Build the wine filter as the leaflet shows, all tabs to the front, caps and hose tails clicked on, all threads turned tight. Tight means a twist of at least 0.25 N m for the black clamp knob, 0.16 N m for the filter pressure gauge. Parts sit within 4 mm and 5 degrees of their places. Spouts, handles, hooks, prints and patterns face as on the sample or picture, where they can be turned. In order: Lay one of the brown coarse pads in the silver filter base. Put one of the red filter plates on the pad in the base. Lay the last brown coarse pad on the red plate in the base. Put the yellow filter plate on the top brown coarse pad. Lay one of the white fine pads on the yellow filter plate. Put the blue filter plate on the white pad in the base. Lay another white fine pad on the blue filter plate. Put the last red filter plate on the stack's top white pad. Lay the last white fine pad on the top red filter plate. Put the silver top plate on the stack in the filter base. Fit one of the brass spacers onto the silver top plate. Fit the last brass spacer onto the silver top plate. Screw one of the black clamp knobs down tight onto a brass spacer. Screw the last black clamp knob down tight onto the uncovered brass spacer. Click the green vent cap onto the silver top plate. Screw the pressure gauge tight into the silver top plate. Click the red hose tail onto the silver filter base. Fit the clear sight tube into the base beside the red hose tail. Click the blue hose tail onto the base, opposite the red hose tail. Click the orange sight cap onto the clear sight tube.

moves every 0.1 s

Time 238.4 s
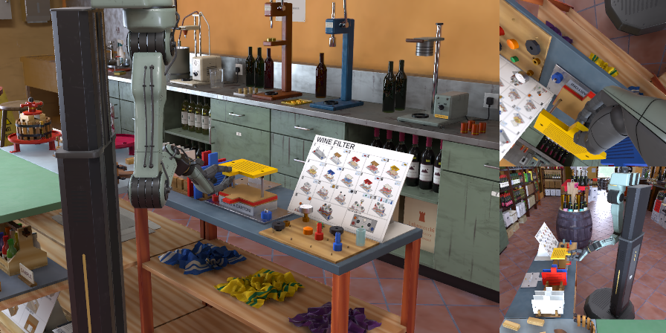C516 R477655788574490566507599507006t520542649i530567650m508567649r487551567e426630666

R500502500
hold
hold
hold
R500504500498500502500
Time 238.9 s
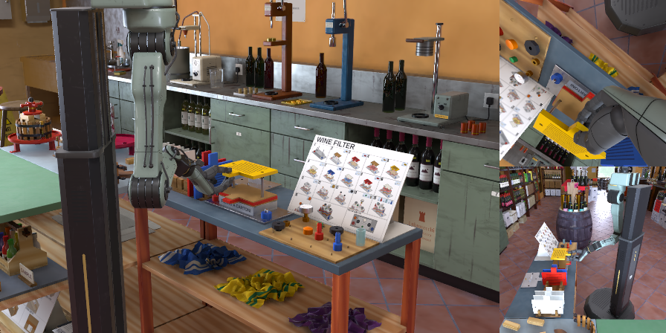C516 R477655788574490566507599507006t520542649i530567650m508567649r487551567e426630666

R500508500496500504500
R500511500495500505500
R500513500494499506500
R500513500493499507500
R500513500493500507500
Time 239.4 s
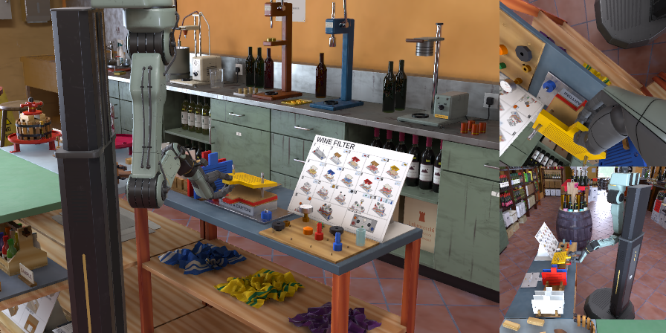C516 R477662788574505567496600496006t520542649i530567650m508567649r487551567e424631669

R500512500494500506500
R500510500496500505500
R500505500498500503500
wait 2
R500500499500500500500t502522492i499490497m499492497
R500499499t501508498i500497499m500497499
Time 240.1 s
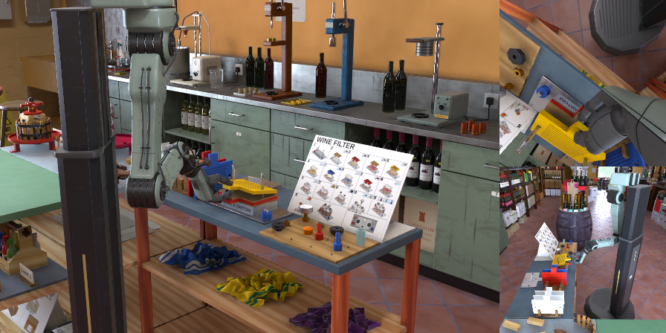C516 R477667788573516566488599490007t520542648i530568650m508568649r487551567e423632672

Rt500499500i499500500m500501500
Ri499500500
Rt500499500i499500500
Ri500500499m500500499
Rt500497500i500502499m500502499
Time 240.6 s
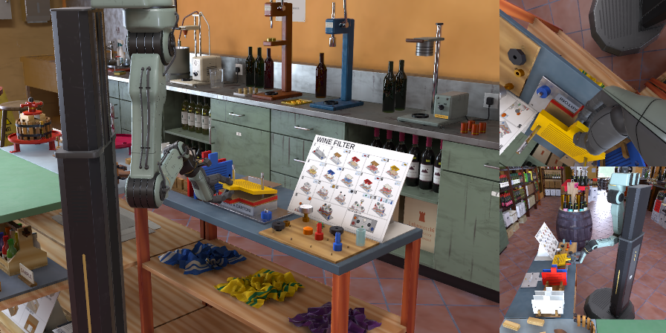C516 R477667788573516566488599490011t520540649i530570650m508570650r487551567e423632672

Rt500496500i500504499m500504499
Rt500497500
Rm500503500
Rm500503501
R500500500i500499501
